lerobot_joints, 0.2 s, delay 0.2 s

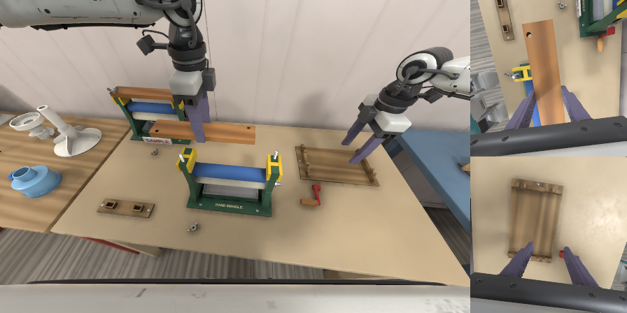R joints 108 60 -114 90 -81 82 -56, 490 -380 159, 0 0 -100, -99 11 0, 70. L joints 117 22 -108 88 -65 85 -35, 480 89 257, 0 0 -100, 100 -10 0, 57. Torso joints 344. Base. Camera 146 0 548, 63 0 -77, 0 -100 0
{"right_j1.pos": 108.2, "right_j2.pos": 59.6, "right_j3.pos": -113.8, "right_j4.pos": 89.5, "right_j5.pos": -80.9, "right_j6.pos": 82.3, "right_j7.pos": -56.0, "right_grip.pos": 55, "left_j1.pos": 116.8, "left_j2.pos": 22.0, "left_j3.pos": -107.9, "left_j4.pos": 87.5, "left_j5.pos": -65.2, "left_j6.pos": 84.6, "left_j7.pos": -35.3, "left_grip.pos": 45, "t1.pos": 344.3, "forward.pos": 0.0, "left.pos": 0.0, "turn_left.pos": 0.0}

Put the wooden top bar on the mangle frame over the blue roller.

{"right_j1.pos": 108.3, "right_j2.pos": 59.5, "right_j3.pos": -113.8, "right_j4.pos": 89.6, "right_j5.pos": -80.9, "right_j6.pos": 82.4, "right_j7.pos": -55.9, "right_grip.pos": 55, "left_j1.pos": 119.5, "left_j2.pos": 15.6, "left_j3.pos": -104.7, "left_j4.pos": 93.9, "left_j5.pos": -61.9, "left_j6.pos": 82.8, "left_j7.pos": -23.2, "left_grip.pos": 37, "t1.pos": 343.9, "forward.pos": -0.2, "left.pos": 0.0, "turn_left.pos": 0.0}
